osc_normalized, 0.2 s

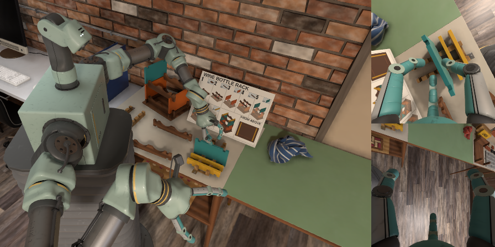R 408 -307 397, 61 26 -75, 56 -81 18, 142, tips 0 -82 147, 71 41 147, -71 41 147. L 546 220 145, 40 -23 -89, -50 -86 0, 40, tips 0 28 147, 23 -14 146, -24 -14 147. Base. Camera 323 -710 1020, 7 76 -64, 100 -4 6

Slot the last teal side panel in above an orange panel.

[0.000, 0.000, 0.000, 0.000, 0.000, 0.000, -1.00, 0.000, 0.000, 0.000, 0.000, 0.000, 0.000, 0.000, 0.000, 0.000, 0.000, 0.009, -0.096, 0.012, 0.009, 0.013, 0.44, 0.000, 0.000, 0.000, 0.000, 0.000, 0.000, 0.000, 0.000, 0.000, 0.000, 0.000, 0.000]
